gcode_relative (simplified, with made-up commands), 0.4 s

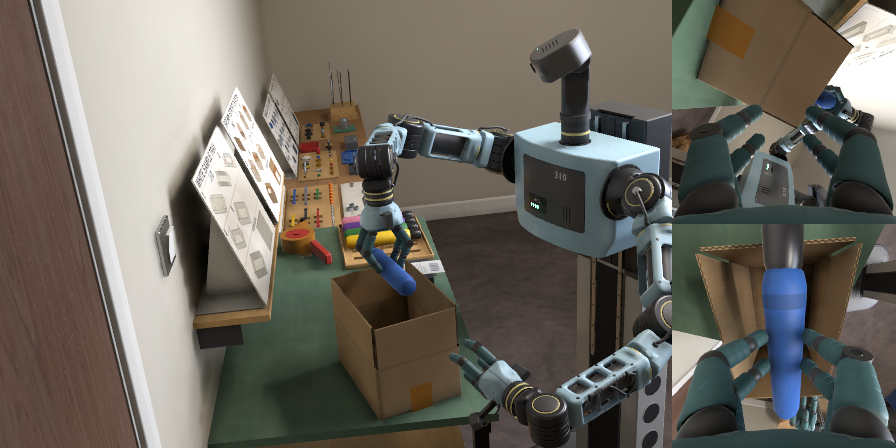R 531 -48 1070, 0 2 -100, -99 16 0, 31, tips 19 -23 130, 19 25 131, -19 25 131, -19 -23 130. L 517 218 953, -2 -100 0, 50 -1 87, 44, tips 18 30 131, 19 -30 131, -19 -30 131, -19 30 131. Base. Camera 1245 1256 1756, -39 -84 -37, -88 46 -11

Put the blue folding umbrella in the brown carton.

T1 G91 G1 X8.9 Y9.9 Z-90.3 A-0.4 B-0.8 C0.3 S16.5
T2 G91 G1 X0.2 Y-0.2 Z-0.1 A0.0 B0.0 C0.0 S44.0
